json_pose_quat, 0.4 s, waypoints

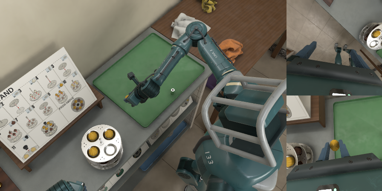R 494 -226 156, 53 -16 -83, -30 -95 0, 30. L 495 308 304, 0 0 -100, 0 -100 0, 110. Base. Camera 232 401 1292, 15 -49 -86, -96 -28 -1
{"right": {"position": [0.494, -0.226, 0.156], "rotation": [0.042, 0.946, -0.145, 0.288], "gripper": 0.030}, "left": {"position": [0.495, 0.308, 0.304], "rotation": [0.000, -1.000, 0.000, 0.000], "gripper": 0.110}, "base": [0.000, 0.000, 0.000]}

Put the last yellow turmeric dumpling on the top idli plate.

{"right": {"position": [0.487, -0.077, 0.177], "rotation": [0.035, 0.950, -0.126, 0.285], "gripper": 0.029}, "left": {"position": [0.495, 0.308, 0.303]}}
